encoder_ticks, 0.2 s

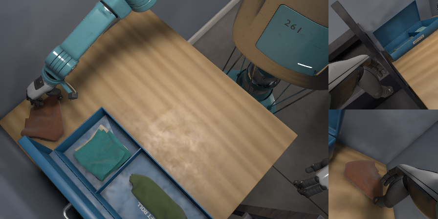R joints 59 46 -56 38 43 -44 45, 585 -592 902, 2 -2 -100, 73 -68 3, 46, tips 15 17 124, 21 77 125, 4 77 126. L joints 66 70 -89 137 20 -51 77, 408 193 1003, 16 -19 -97, -95 24 -20, 41, tips 15 -19 124, 21 -75 125, 4 -75 125. Torso joints 389. Base. Camera 646 -116 1773, -25 -15 -96, -52 86 1
2716,2573,1413,2480,2532,1545,2555,46,15,17,124,21,77,125,4,77,126,2798,2844,1038,3607,2274,1465,2924,41,15,-19,124,21,-75,125,4,-75,125,389,0,0,2048

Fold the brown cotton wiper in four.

2719,2556,1414,2447,2534,1561,2543,46,15,17,124,21,77,125,4,78,126,2798,2844,1038,3607,2274,1465,2924,41,15,-18,124,21,-75,125,4,-75,125,389,0,0,2048
